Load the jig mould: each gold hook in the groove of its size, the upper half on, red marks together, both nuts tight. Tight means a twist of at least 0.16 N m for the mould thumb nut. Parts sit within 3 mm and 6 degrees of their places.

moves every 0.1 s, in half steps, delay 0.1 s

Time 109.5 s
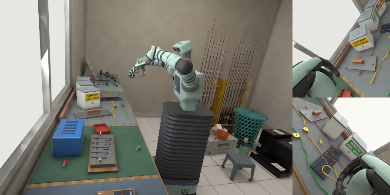C517 R469589704500600501413501450000t515533590i516544592m505538554e556544745 L490558550500600501600500494029t513490593i513433592m505463563e561526491

L493564401500520502500t501491498i501510499
L493566401500520502500t501490499i501512500
L494566399498520500500t501492500i501505500
L493564401498520500500i501505500
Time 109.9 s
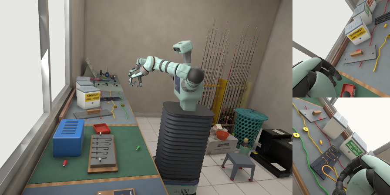C517 R469589704500600501413501450000t515533590i516544592m505538554e556544745 L488573528500600501598500479012t514478591i514445592m505463563e575533485

L493562403500520502500t500495500
L495554415500516502500t499504499i500504499
L497544432498512500500t500495497i502511496m500500498
L499530453t500499500i500501500m500501500
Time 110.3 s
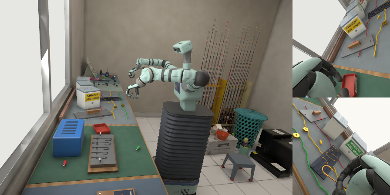C517 R469589704500600501413501450000t515533590i516544592m505538554e556544745 L487586509500600501594500467007t514476590i515450590m505463562e579535483

L500516469
L501506486500502502500t500501500i499497501m500500501
Lt500499500i499498501
hold
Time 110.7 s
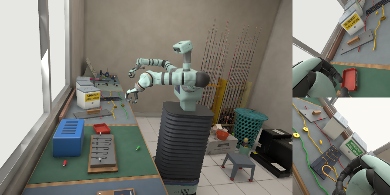C517 R469589704500600501413501450000t515533590i516544592m505538554e556544745 L487589505500600501594501466005t514473590i515449591m506463563e580536483

hold
Li500499500
hold
L504496501
L504494501
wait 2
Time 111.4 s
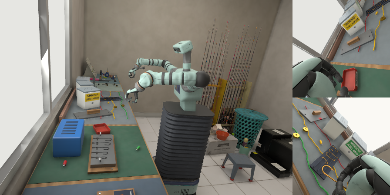C517 R469589704500600501413501450000t515533590i516544592m505538554e556544745 L487588505500600501594501466005t514473590i515448592m506463563e580536483

hold
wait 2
Le496510497
Le497518495
Le497520495
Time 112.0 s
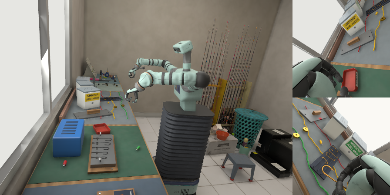C517 R469589704500600501413501450000t515533590i516544592m505538554e556544745 L487588505500600501594501466005t514473590i515448592m506463563e580537483

Le497522495
Le495526495
Le497530493
L502496500e495536493
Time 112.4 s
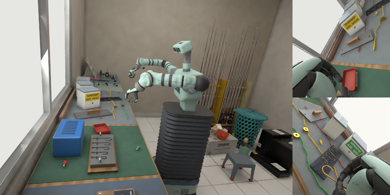C517 R469589704500600501413501450000t515533590i516544592m505538554e556544745 L487588505500600500594500466005t514473590i515448592m506463563e580542482

Le491548492
Le489564492
Le485580495
Le482594498
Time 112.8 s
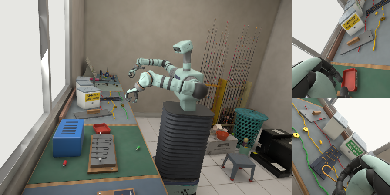C517 R469589704500600501413501450000t515533590i516544592m505538554e556544745 L487588505500600501594500466005t514473590i515448592m506463563e579555480

Le472600507
Le464600515
Le456596526
Le460576527
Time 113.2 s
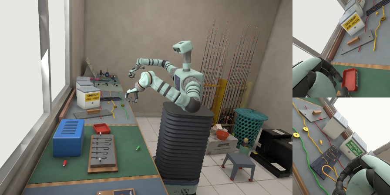C517 R469589704500600501413501450000t515533590i516544592m505538554e556544745 L487588505499600501594501466005t514473590i515448592m506463563e572577483

L502496502498500500500
hold
hold
hold
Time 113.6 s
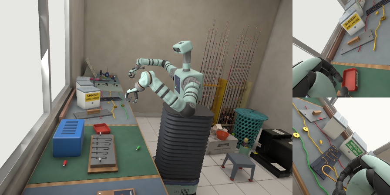C517 R469589704500600501413501450000t515533590i516544592m505538554e556544745 L487588505500600500594500466005t514473590i515448592m506463563e570581485

hold
Re497522504
Re491542504
R502498500e493560507
Re489576504
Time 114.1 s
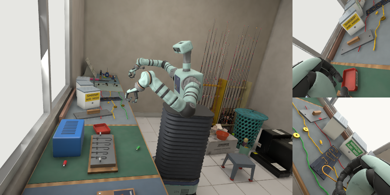C517 R469589704500600501413501450000t515533590i516544592m505538554e555552745 L487588505500600500594500466005t514473590i515448592m506463563e570581485

Re486582499
Re476592489
Re471596480
Re467594471
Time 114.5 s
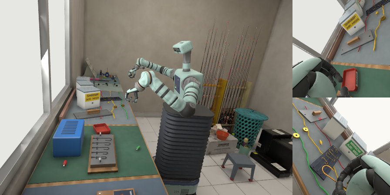C517 R469589704500600500413500450000t515533590i516544592m505538554e551571744 L487588505500600500594500466005t514473590i515448592m506463563e570581485

Re473570472
hold
hold
hold
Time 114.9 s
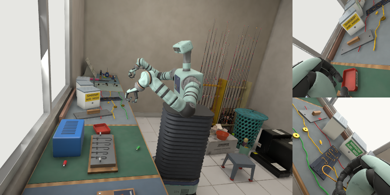C517 R469589704500600500413500450000t515533590i516544592m505538554e548580740 L486588505500600500594500466005t514473590i515448592m506463563e570581485

R504496501
hold
E513504
E540511
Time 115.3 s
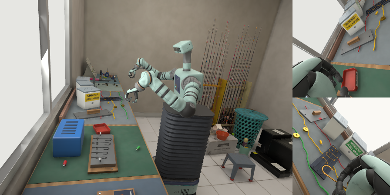C517 R469589704500600501413501450000t515533590i516544592m505538554e548579740 L487588505500600500594500466005t514473590i515448592m506463563e570581485

E574521
E604529
E622534
E625535
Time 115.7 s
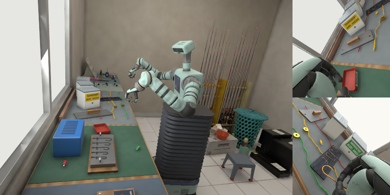C517 R469589704500600501413501450000t515533590i516544592m505538554e548579740 L487588505500600500594500466005t514473590i515448592m506463563e570581485

E612532
E584524
hold
hold
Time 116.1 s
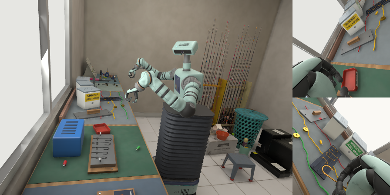C517 R469589704500600501413501450000t515533590i516544592m505538554e548579740 L487588505500600500594500466005t514473590i515448592m506463563e570581485

hold
hold
hold
hold
hold
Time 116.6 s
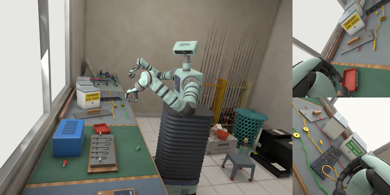C517 R469589704500600501413501450000t515533590i516544592m505538554e548579740 L487588505500600500594500466005t514473590i515448592m506463563e570581485

B501500498
B505499490
B513497477
R497500502 B521495463
B528493451
